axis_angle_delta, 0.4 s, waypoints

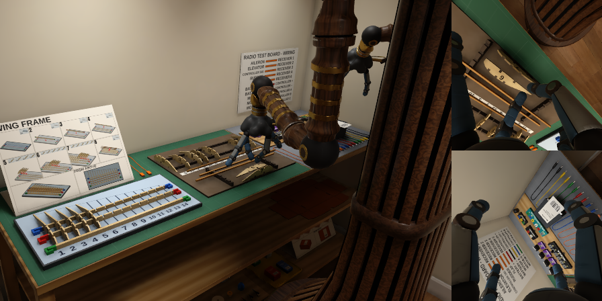R 485 -593 1092, 49 -41 -77, 12 90 -41, 195, tips 0 -110 179, 109 0 179, 0 109 179, -109 0 179. L 453 55 856, 1 1 -100, -100 0 -1, 9, tips 0 15 179, 146 0 157, 0 -14 179, -139 0 163. Base. Camera -478 1077 1483, 67 -62 -40, -66 -75 5

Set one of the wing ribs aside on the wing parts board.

right position: 0.0 0.1 0.0; rotation: -0.33 0.94 0.08 0.4; thumb: 0.0 0.0 0.0; index: 0.0 0.0 0.0; middle: 0.0 0.0 0.0; ring: 0.0 0.0 0.0
left position: -0.5 -4.3 -2.3; rotation: -0.99 0.06 0.09 0.7; gripper: 0.8; thumb: 0.0 0.0 0.0; index: -0.1 0.0 0.1; middle: 0.0 0.0 0.0; ring: -0.4 0.0 -0.4
base: 0.0 -0.1 0.0
